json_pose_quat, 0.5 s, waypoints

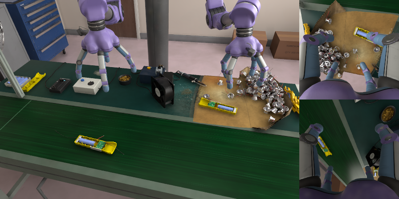R 699 -201 211, 0 0 -100, -16 99 0, 195, tips 0 -110 179, 109 0 179, 0 109 179, -109 0 179. L 654 363 136, 20 11 -97, 64 -77 4, 137, tips 0 83 179, 74 0 179, 0 -74 179, -74 0 179. Camera 1428 19 661, -77 -6 -63, -3 100 -5
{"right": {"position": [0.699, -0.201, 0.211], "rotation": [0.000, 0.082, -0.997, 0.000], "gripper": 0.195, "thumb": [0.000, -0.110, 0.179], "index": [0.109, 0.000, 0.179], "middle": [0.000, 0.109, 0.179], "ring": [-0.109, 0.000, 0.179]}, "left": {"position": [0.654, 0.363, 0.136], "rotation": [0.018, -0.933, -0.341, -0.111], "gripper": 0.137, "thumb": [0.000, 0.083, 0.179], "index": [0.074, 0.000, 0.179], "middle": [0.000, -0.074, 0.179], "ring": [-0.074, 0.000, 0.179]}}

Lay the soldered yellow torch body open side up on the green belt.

{"right": {"position": [0.699, -0.201, 0.212]}, "left": {"position": [0.670, 0.347, 0.119], "rotation": [0.027, -0.849, -0.494, -0.184], "gripper": 0.098, "thumb": [0.000, 0.063, 0.179], "index": [0.051, 0.000, 0.179], "middle": [0.000, -0.051, 0.179], "ring": [-0.051, 0.000, 0.179]}}
